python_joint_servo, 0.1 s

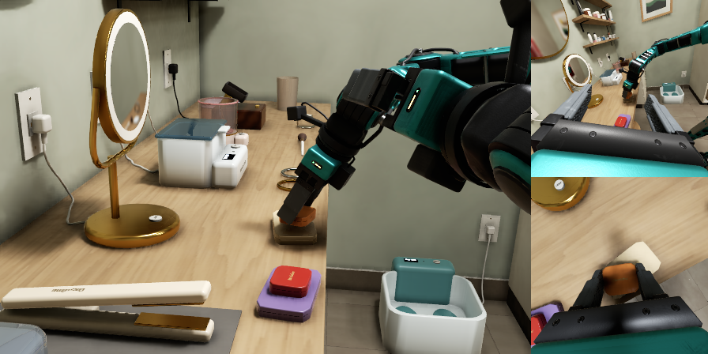R joints 78 31 -87 100 -130 88 90, 535 -131 51, 46 -17 -87, -34 -94 1, 57. L joints 20 41 17 111 -61 80 -66, 419 237 288, 29 -95 -7, -88 -24 -42, 94. Torso joints 135. Camera 489 755 380, 10 -95 -30, -99 -11 2
right.servo_j([1.357, 0.533, -1.525, 1.737, -2.270, 1.537, 1.562])
right.gripper.move(0.057)
left.servo_j([0.353, 0.721, 0.292, 1.930, -1.070, 1.391, -1.156])
left.gripper.move(0.094)
torso.move(0.135)

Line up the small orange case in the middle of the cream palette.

right.servo_j([1.356, 0.600, -1.524, 1.774, -2.257, 1.439, 1.414])
right.gripper.move(0.054)
